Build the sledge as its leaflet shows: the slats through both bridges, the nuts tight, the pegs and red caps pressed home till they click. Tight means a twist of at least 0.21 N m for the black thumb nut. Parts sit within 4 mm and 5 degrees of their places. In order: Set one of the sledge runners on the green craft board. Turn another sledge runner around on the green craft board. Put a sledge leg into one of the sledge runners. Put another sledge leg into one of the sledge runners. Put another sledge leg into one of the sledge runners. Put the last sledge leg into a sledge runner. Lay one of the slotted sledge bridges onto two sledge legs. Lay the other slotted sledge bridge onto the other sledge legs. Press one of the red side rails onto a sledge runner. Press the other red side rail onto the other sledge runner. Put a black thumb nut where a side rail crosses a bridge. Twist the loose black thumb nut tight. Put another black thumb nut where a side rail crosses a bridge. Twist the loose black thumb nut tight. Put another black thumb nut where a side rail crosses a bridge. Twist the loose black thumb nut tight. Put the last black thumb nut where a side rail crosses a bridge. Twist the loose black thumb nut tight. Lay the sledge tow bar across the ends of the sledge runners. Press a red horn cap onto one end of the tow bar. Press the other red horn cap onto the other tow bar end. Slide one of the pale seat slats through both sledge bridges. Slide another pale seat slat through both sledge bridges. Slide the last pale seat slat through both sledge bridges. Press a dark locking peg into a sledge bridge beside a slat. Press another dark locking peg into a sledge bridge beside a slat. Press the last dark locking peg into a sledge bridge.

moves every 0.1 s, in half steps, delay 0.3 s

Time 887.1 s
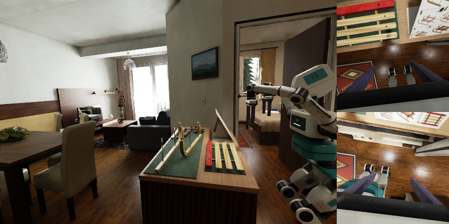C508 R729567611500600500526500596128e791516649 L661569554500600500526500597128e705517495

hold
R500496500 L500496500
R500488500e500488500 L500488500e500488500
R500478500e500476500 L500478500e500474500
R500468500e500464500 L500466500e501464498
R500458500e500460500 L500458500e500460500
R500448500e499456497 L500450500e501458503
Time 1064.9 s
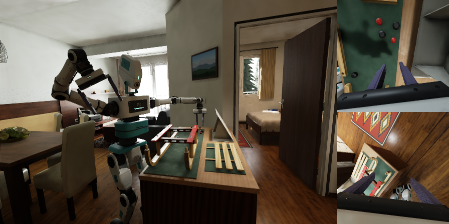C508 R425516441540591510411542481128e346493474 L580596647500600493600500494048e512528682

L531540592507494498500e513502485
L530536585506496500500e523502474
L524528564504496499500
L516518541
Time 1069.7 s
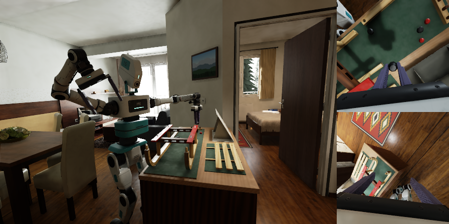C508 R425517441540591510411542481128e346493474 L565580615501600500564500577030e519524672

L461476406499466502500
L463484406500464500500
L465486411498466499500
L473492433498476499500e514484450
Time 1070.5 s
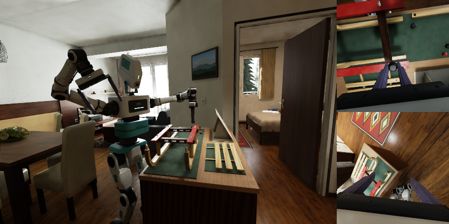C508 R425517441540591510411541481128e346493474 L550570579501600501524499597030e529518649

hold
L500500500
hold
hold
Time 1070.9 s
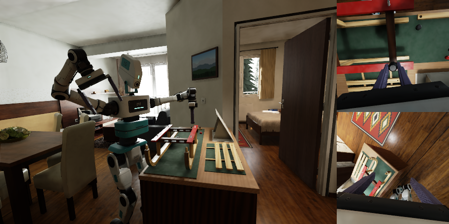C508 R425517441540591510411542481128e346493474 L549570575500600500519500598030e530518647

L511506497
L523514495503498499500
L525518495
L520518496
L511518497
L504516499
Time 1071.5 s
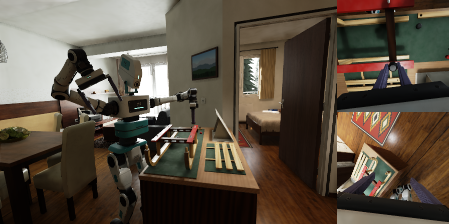C508 R425516441540591510411542481128e346493474 L551572575500600500519500598030e530518645

L502510501
hold
hold
hold
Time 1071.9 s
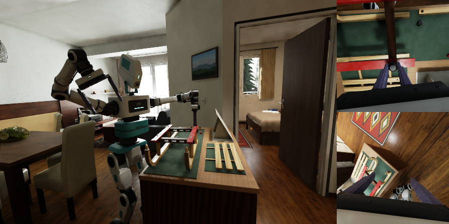C508 R425516441540591510411542481128e346493474 L554576574500600501519499598030e531520644

L500504500
L500508500
L500510500
L502510501500506500500
L502506501500526500500
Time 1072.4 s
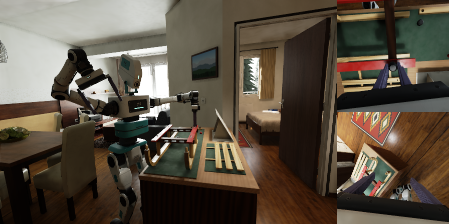C508 R425517441540591510411542481128e346493474 L554577574501600501518499598030e531520645

L502504501502552501500
L502504501502578501500
L502504501500594500500
L499504502500602500500
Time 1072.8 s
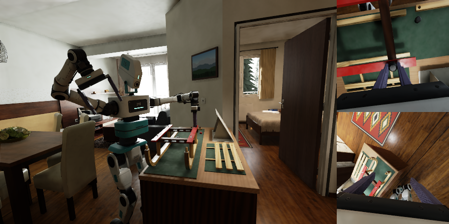C508 R425516441540591510411542481128e346493474 L554578574500600500532499595030e531521645

L501504503502604501500
L502504501502604501500e500498500
L502504501502604501500
L500504500503604499500
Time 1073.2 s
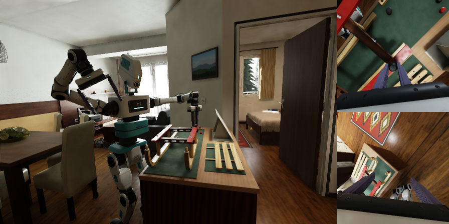C508 R425517441540591510411542481128e346493474 L554578574500600500586500551030e531522645

L500504500503602499500
L502504501502602501500
L502504501502602501500
L502504501502604501500
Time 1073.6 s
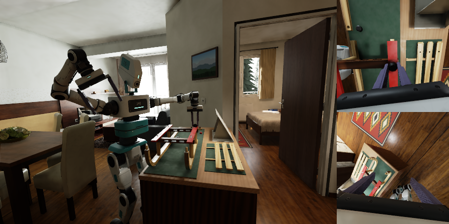C508 R425517441540591510411542481128e346493473 L554578574501600500597499475030e531522645

L501504503502604501500e500498500
L499504502503602499500
L499504502503602499500
L502504501502602501500
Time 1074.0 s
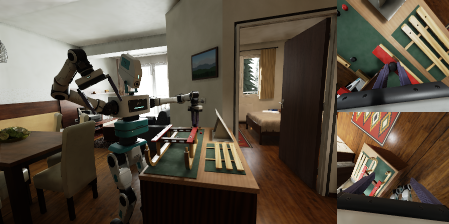C508 R425516441540591510411542481128e346493473 L554578574500600500551500414030e531523645

L502504501502602501500
L501504503503602499500
L501502503503600499500
L501502503503586499500
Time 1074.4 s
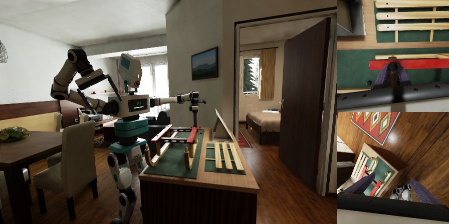C508 R425517441540591510411542481128e346493473 L554578574500600500475500403030e531523645

L501502503503566499500e499494497
L503502503503536499500
hold
hold
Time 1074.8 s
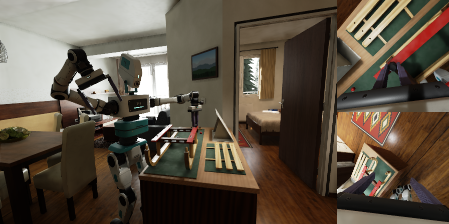C508 R425516441540591510411542481128e346493473 L554578574500600500419500441030e531523645

L501502503503500499500
hold
L503502503503500499511
hold
hold
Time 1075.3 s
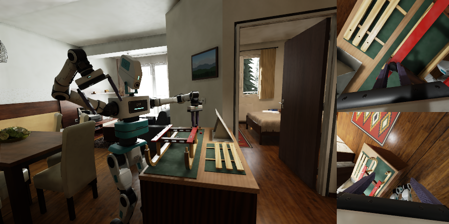C508 R425516441540591510411542481128e347493474 L554578574500600500413500450030e531523645

hold
hold
L498500499
L499500497500494500500
L501500498500472500500
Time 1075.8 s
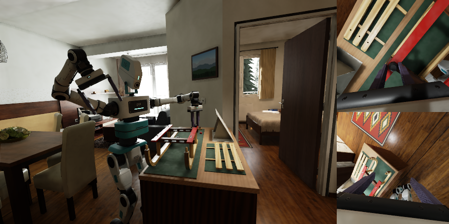C508 R425517441540591510411542481128e347493474 L555578575500600501413500450041e531523645

L500500500500444500500
L500500500501418498500
L500500500501400498500
L500500500498392499500
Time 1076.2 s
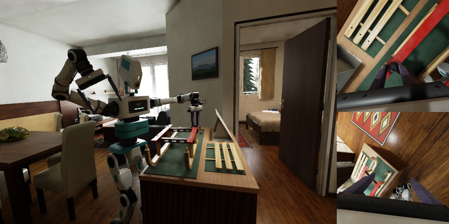C508 R425516441540591510411542481128e347493474 L554578574500600501422501438041e531523644

L500500500498392499500
L500500500500392500500e499494502
L498500499500392500500
L500500500500390500500
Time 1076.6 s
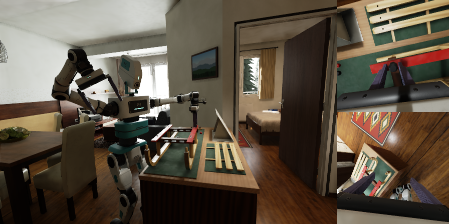C508 R425517441540591510411542481128e347493474 L554578574501600501476501403041e531523644

L500500500501390498500
L500500500501392498500
L500500500498392499500e499496504
L500500500498392499500
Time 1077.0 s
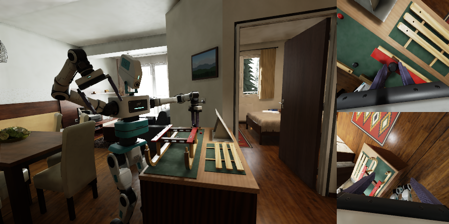C508 R425517441540591510411542481128e346493474 L554578574500600501565501424041e531522644

L500500500501392498500
L500500500501392498500
L500500500498392499500e499494504
L500500500498390499500
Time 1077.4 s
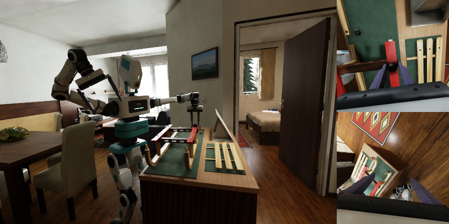C508 R425517441540591510411542481128e346493474 L554578574500600501599500486041e531522645

L500500500500390500500
L500500500501392498500
L500500500501392498500
L500500500500392500500e497490501
